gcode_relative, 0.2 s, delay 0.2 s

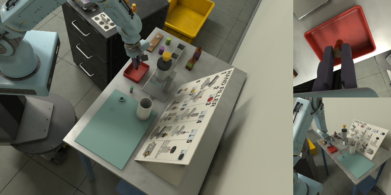R 559 29 867, 24 -25 -94, -72 -69 0, 12. Base. Camera 480 -621 1689, 13 50 -86, 99 -2 14

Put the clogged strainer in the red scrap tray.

G91 G1 X0.2 Y-0.3 Z-8.5 A0.0 B0.0 C0.0 S6.3
